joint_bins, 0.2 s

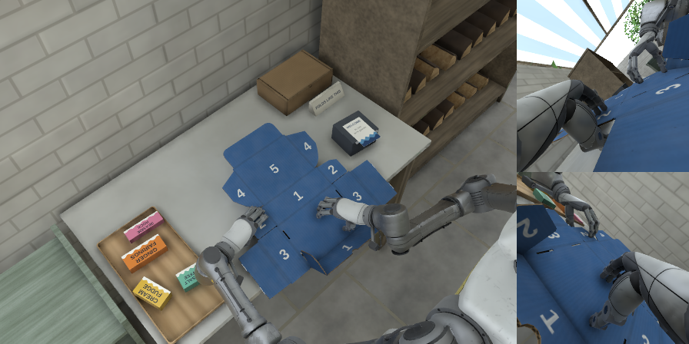R joints 29 30 -67 120 -16 -75 64, 548 -22 825, 37 3 -93, 88 32 36, 75, tips 11 5 134, 25 97 135, 7 97 135, -11 97 131. L joints 33 30 -10 70 115 -71 -88, 694 165 841, 26 -70 -66, -2 68 -73, 48, tips 13 -19 134, 25 -83 135, 6 -83 135, -11 -83 131. Torso joints 706. Base. Camera 81 634 2173, 46 -37 -81, -67 -74 -4

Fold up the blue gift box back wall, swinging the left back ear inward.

136 129 135 131 162 120 124 187 128 128 128 128 128 128 128 128 128 128 128 128 131 129 124 129 125 126 132 99 129 123 128 128 133 128 128 128 129 128 134 128 128 128 128 128
